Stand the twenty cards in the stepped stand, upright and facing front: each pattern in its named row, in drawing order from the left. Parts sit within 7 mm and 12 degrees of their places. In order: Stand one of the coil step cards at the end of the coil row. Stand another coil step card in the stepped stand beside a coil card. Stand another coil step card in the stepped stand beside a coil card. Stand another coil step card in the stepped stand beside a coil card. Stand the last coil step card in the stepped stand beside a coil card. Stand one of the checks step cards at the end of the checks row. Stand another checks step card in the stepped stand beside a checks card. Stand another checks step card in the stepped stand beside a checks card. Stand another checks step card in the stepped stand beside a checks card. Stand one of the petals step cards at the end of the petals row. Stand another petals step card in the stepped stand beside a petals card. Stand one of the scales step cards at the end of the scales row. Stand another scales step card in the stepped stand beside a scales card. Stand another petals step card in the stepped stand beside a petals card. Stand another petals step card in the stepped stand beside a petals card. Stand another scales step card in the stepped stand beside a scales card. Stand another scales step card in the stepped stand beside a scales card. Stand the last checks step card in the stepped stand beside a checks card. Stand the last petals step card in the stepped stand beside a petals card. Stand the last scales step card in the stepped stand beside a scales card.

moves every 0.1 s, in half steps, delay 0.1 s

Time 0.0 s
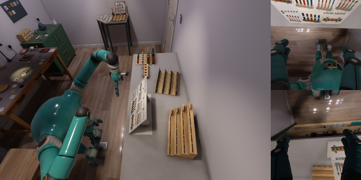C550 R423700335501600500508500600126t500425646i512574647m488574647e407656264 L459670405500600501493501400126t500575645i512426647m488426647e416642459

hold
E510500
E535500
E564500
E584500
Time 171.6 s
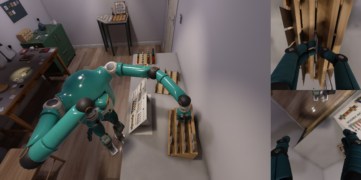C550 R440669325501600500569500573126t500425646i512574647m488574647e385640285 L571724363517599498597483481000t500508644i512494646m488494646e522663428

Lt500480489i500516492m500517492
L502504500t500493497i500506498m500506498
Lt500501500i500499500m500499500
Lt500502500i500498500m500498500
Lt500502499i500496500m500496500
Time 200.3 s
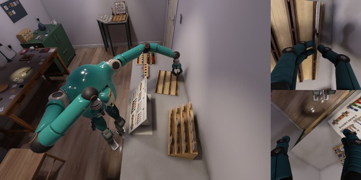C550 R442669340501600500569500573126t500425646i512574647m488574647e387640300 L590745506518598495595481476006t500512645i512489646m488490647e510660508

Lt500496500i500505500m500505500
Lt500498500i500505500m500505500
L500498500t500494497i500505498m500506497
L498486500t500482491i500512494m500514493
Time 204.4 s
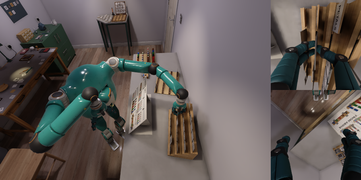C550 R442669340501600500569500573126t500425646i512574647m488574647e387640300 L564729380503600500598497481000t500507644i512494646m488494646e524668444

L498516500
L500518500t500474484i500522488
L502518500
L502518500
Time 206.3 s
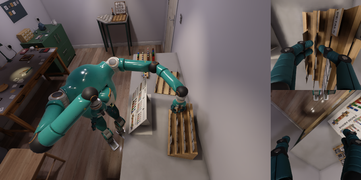C550 R442669340501600500569500573126t500425646i512574647m488574647e387640300 L563724384503600500598497481013t500516645i512486646m488485647e524665449

L490494606
L486502609498502498500
L482508609498502496500
L476512607500502496500
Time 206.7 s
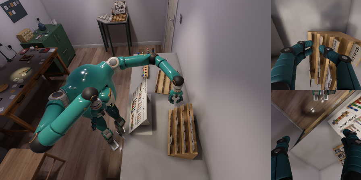C550 R442669340501600500569500573126t500425646i512574647m488574647e387640300 L562721405505600499598495479014t500516646i512485646m488485647e524662472

L470514605500502496500
L464514604500502496500
L458514602498502496500
L455514598498502496500
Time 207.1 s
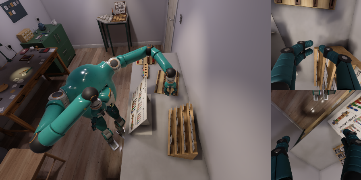C550 R442669340501600500569500573126t500425646i512574647m488574647e387640300 L556724429509600499597491478014t500516646i512485646m488485647e517656496

L451512597500502496500
L447514593500502498500
L441516591498502498500
L437520587
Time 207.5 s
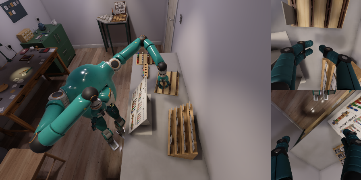C550 R442669340501600500569500573126t500425646i512574647m488574647e387640300 L545727450512599497596488477014t500516646i512485646m488485647e502643512

L438528579500500498500e436450531
L444536569500500498500
L464538544
L481536523
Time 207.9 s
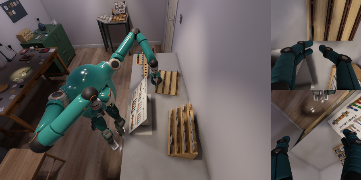C550 R442669340501600500569500573126t500425646i512574647m488574647e387640300 L532733467514599496596485476014t500516646i512485646m488485647e488631519

L494520508
hold
L500500500
hold
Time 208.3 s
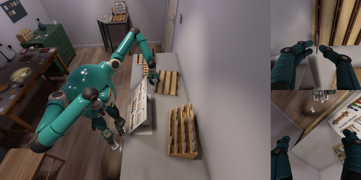C550 R442669340501600500569500573126t500425646i512574647m488574647e387640300 L529737470514599496596486476014t500516646i512485646m488485647e488631519

L502502498
L504506494500500498500
L506512492
L504518494
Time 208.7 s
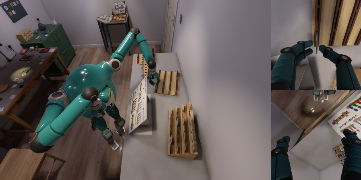C550 R442669340501600500569500573126t500425646i512574647m488574647e387640300 L530738470514599496596485476014t500516646i512485646m488485647e489631519

L504524498t500495500i500504500m500505500
L506528498
L506524498t500494500i500504500m500505500
L502514498t500495500i500505500m500506500
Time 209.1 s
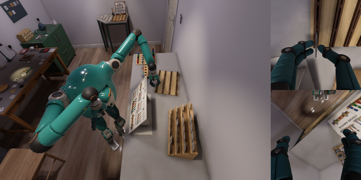C550 R442669340501600500569500573126t500425646i512574647m488574647e387640300 L531743469515599496596485476008t500513646i512488646m488488647e492634518

Lt500495500m500505500
Lt500495500i500505500m500506500
Lt500500499i500502500m500501499
Lt500488494i500508496m500510495
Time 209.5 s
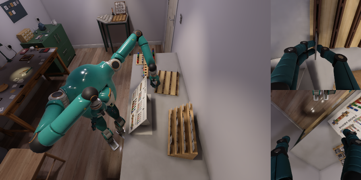C550 R442669340501600500569500573126t500425646i512574647m488574647e387640300 L531745469515599496596485476000t500509646i512491647m488492648e493636518

L500486502t500478487i500516492m500518491
L498468500t500470481i500522488m500523487
L500450492
L507438480
